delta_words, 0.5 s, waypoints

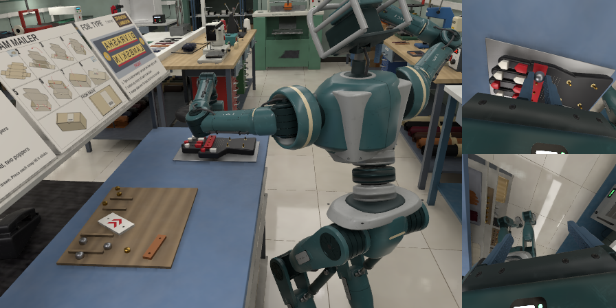R 510 324 1477, 0 100 0, 90 0 44, 110. L -109 571 1453, -1 100 -1, 99 0 -13, 21. Base. Camera 646, -2 43 90, 100 5 0

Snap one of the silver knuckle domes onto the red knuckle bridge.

L down 15 near 1 close 11 B500500500
